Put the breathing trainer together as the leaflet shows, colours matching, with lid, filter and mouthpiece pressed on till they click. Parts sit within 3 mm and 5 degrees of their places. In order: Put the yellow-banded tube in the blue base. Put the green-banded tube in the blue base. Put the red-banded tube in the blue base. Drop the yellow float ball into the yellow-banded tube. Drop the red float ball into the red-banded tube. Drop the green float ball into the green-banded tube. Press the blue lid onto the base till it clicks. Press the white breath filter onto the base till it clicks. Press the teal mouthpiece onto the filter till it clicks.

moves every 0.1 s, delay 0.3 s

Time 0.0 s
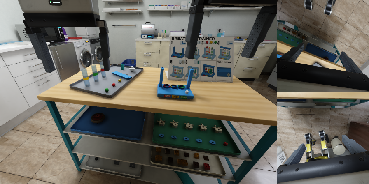C529 R537518310500600500600500507110e589484264 L465526312500600500400500493110e412485265 E496530

hold
B502500497
B508500487
B516500475
B524499463
L501500501 B530498452
R501500500 B536498443
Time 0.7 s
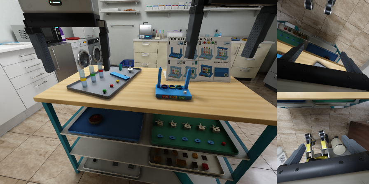C529 R537518310500600500600500507110e589484264 L465526312500600500400500493110e412485262 E496530

B541498436
L500501501 B544498430
R501501501 B546497427
L501500500 B547496426
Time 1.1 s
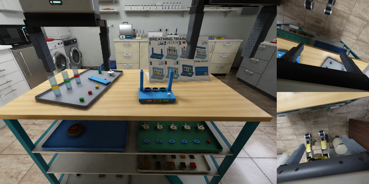C529 R537518310500600500600500507110e590484264 L465526312500600500400500493110e412485265 E496530

R501500500 B546496426
B544497429
B541498434
B537498441
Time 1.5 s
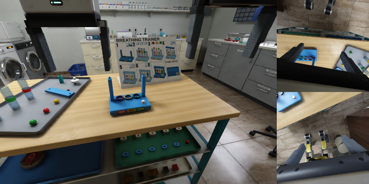C529 R538519310500600500600500507110e590484264 L465526312500600500400500493110e412485265 E496530

B532498449
B526499459
B518500471
R499500499 L499500499 B510500483
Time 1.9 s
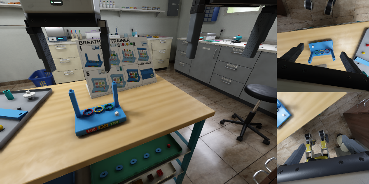C529 R538519310500600500600500507110e590484264 L465526312500600500400500493110e412485265 E496530

R498500499 L498499498
L499499499
R499499500
hold
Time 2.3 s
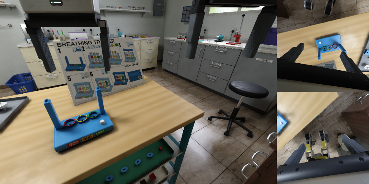C529 R537519310500600500600500507110e589484264 L465526312500600500400500493110e412485265 E496530

hold
hold
E504500
E523501
E553502
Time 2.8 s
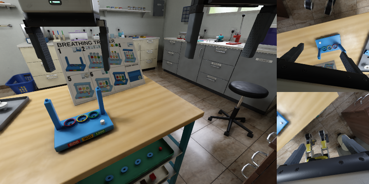C529 R537518310500600500600500507110e589484264 L465526312500600500400500493110e412485265 E496530

E587504
E614505
E627506
E624505
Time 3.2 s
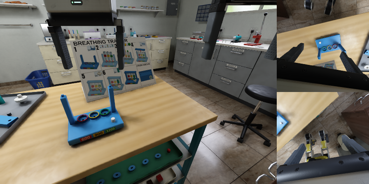C530 R552518301500600500599500488110e595483246 L482526317500600500401500512110e421485280 E507530

E605504
E573503
hold
hold
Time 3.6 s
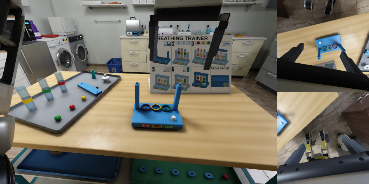C531 R584518259500600500576500435110e589483190 L534525311500600500424500564110e463484314 E540531

hold
hold
hold
hold
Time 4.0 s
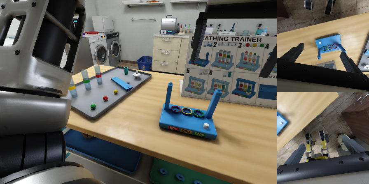C531 R586518251500600500570500429110e585483181 L541525307500600500430500571110e471484316 E546532

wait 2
L500500500500499500500
L500500500500497500500
L500500500500495500500
L500500500500492500500
L500500500501490500500
L500500500501488500500e501501501
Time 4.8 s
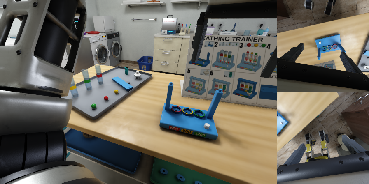C531 R586518251500600500570500429110e585483181 L541525307500600500428500569110e471484316 E546532

L500501500500486500500
L500501501500484500500
L500500500501483500500e501499499
L500500499501481500500
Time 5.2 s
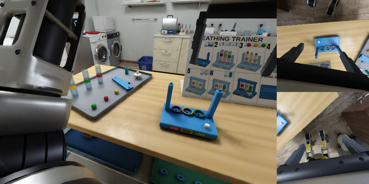C531 R586518251500600500570500429110e585483181 L541525307500600501415500553110e471484316 E546532

L500501500501478500500e501500499
L500501500501476500500
L500501500501475500500e501499499
L500500500501474500500
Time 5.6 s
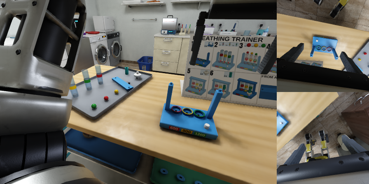C531 R586518251500600500570500429110e585483181 L541525307500600502403499526110e471483315 E546532

L500501501501473500500e501500500
L500501500502471499500
L500501500502469499500e500500499
L500500500502468499500
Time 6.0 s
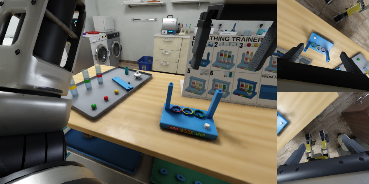C531 R586518251500600500570500429110e585483181 L541526307499600503400499491110e471483315 E546532

L500500501502468499500e501500500
L500500500502467499500
L500501501502466498500e500499499
L500501500502465498500e500500500
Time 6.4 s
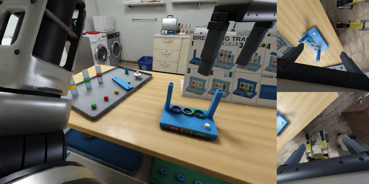C531 R586517251500600500570500429110e585483181 L541526307498600505416501446110e472482314 E546532

L499501500502465498500e501500499
L500501500502465498500e501499498
L500500501503465498500e501498498
L500500501503465498500e501498499
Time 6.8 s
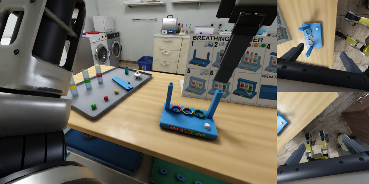C531 R586518251500600500570500429110e585483181 L541526308497600507455505411110e472482314 E546532

L500501500503465497500
L500501500503465497500e500499498
L500501500502466497500
L500501501502466497500e501500500
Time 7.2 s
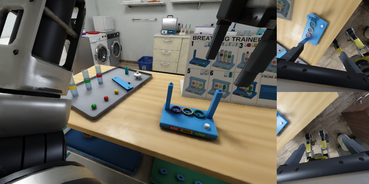C531 R586518251500600500570500429110e585483181 L541527308496599509508510401110e472481312 E546532

L500500500503467497500e501501500
L500501500503468497500
L500501501503469497500e500499498
L499500501503471496500
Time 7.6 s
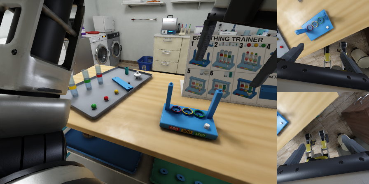C531 R586518251500600500570500429110e585483181 L541527308496599511562512423110e473481312 E546532

L499500500502472497500e500500500
L500500500502473497500
L501501501503474497500e501500500
L500500500503476497500
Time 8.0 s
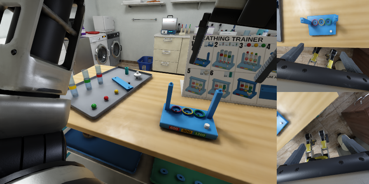C531 R586518251500600500570500429110e585483181 L541527308495599513588510454110e473480311 E546532

L500501500502478497500e500500500
L500500500502480497500
L500500501502482498500e500500500
L500500500502483498500
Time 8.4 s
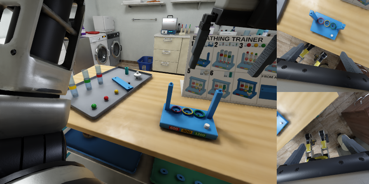C531 R586518251500600500570500429110e585483181 L541528308494599515600506496110e473480311 E546532

L500501500501485498500
L499500500501488498500e500501500
L500500500501490498500
L500501501501492499500
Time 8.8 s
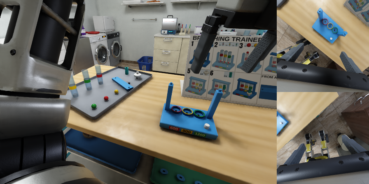C531 R586518251500600500570500429110e585483181 L541528308494599516597503523110e473479310 E546532

L500500500501494499500
L500500500500496499500
L500500500500498500500
hold
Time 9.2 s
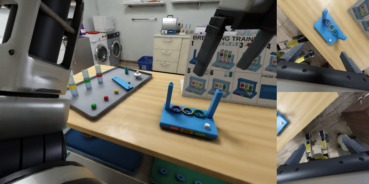C531 R586517251500600500570500429110e585483181 L541528309494598516594500534110e473479309 E546532

hold
R500499500
R500498500 L500501500
R500495500e500494500 Le500498505
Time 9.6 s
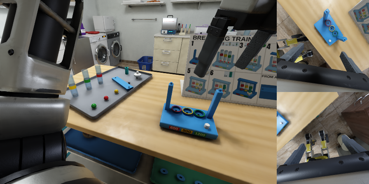C531 R586517251500600500570500429110e585483181 L541527309494598516593500537110e473479309 E546532

R500492500e500491499 Le500494506
R500491500e501489499 Le500491504
R500489500e501488500 Le500490503
R500486500e500486500 Le500488504
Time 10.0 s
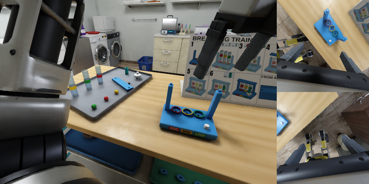C531 R586517251500600500570500429110e585483181 L541530309494598516593500537110e473480311 E546532

R500484500e500484500 Le500487504
R500482500e500482500 Le501485505
R500481500e500480500 L500501500e501484505
R500480500e500480500 Le502484505
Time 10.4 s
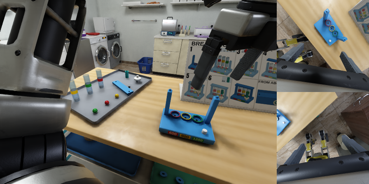C531 R586517251500600500570500429110e585484181 L541537308494598516593500537110e473482312 E546532

R500479500e500480500 Le502484505
R500479500e500479500 Le503484504
R500479500e500479500 Le503484504
R500480500e500480500 Le503484504
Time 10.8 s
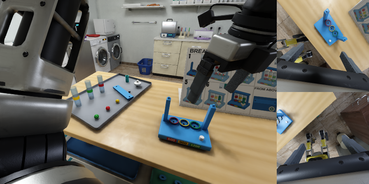C531 R586517251500600500570500429110e585484181 L541547309494598516593500537110e474484314 E546532

R500480500e500480500 Le504484504
R500481500e500480500 Le504484504
R500483500e500481500 L500499500e504485504
R500484500e500483500 Le504487503
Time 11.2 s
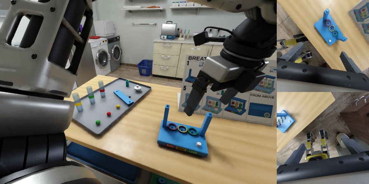C531 R586517251500600500570500429110e585484181 L541556308494598516593500537110e476486316 E546532

R500486500e500486500 Le503489502
R500488500e500488500 Le503491502
R500490500e500490500 Le502493502
R500493500e500493500 L500499500
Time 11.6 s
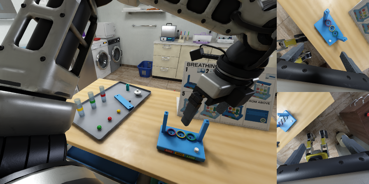C531 R586518251500600500570500429110e585483181 L541562309494598516593500537110e478486317 E546532

R500496500e500496500
R500498500
hold
hold
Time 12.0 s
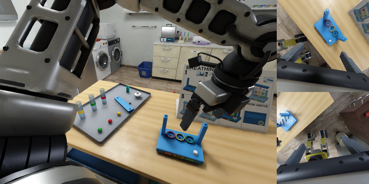C531 R586518251500600500570500429110e585483181 L541565309494598516593500537110e479487318 E546532

L492492504500500500460
L482485509499500500460
L466486517499500500460
L453491524499500499482e445517523
L447498528498500499500e437533530
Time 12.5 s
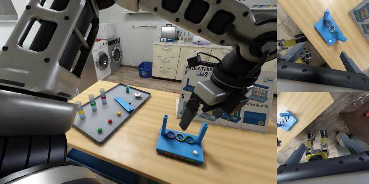C531 R586518251500600500570500429110e585483181 L538563310494598516593500537083e473487319 E546532

L445503529498500500500e437542525
L445506529498500500500e438546516
L445508528498500500500
L445509528498500500500
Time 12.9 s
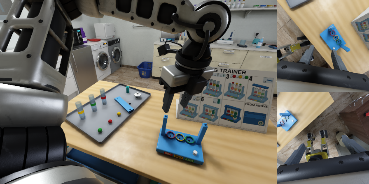C531 R586518251500600500570500429110e585483181 L518560320495599513593499537052e447499329 E546532

L445510528498500500500
L445512528498500500500
L445513528498500500500
L446513529498500500500
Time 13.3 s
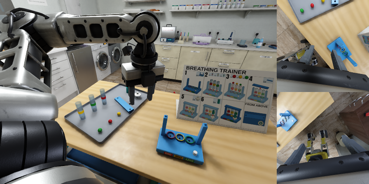C531 R586518251500600500570500429110e585483181 L493564333497599510593499536052e421522329 E546532

L446513529498500500500e476540476
L445513528497500500500e477524473
L443514529e477513471
L444514529498500500500e480502474
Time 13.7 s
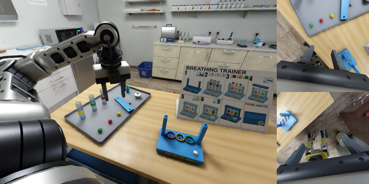C531 R586518251500600500570500429110e585483181 L467570347499600506593499536052e407546320 E546532

L445515528498500500500e483494477
L446515528e486489480
L449515527499500500500e490484486
L456517523e494485492
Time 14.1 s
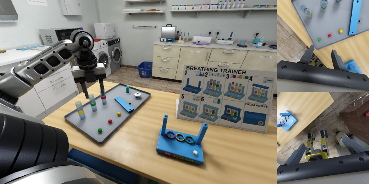C531 R586517251500600500570500429110e585483181 L445576357500600502593499536052e398548308 E546532

L466517519
L478516513
L488514507
L495508503
